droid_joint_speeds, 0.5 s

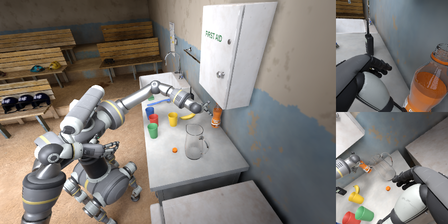R joints 98 40 -20 133 -79 81 -73, 474 -33 349, -39 85 -35, 91 29 -31, 81, tips 13 -10 103, 18 89 104, 3 90 105, -11 90 102, -24 88 86. L joints -20 124 27 75 63 -83 168, 683 643 160, 50 51 -70, 72 -70 0, 81, tips 13 10 103, 18 -89 104, 3 -89 105, -11 -90 102, -24 -88 86. Torso joints 141. Camera 993 -264 820, -49 66 -57, 83 56 -7

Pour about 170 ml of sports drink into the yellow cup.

[0.00, 0.00, 0.00, 0.00, 0.00, 0.00, 0.00, 0.00, 0.000, 0.000, 0.000, 0.000, 0.000, 0.000, 0.000, 0.000, 0.000, 0.000, 0.000, 0.000, 0.000, 0.000, 0.000, -0.48, 0.19, 0.13, -0.64, 0.17, 0.33, -0.18, 0.00, 0.000, -0.003, 0.000, 0.000, 0.002, 0.000, 0.000, 0.005, 0.000, 0.000, 0.004, 0.000, 0.000, 0.002, 0.002, 0.000]
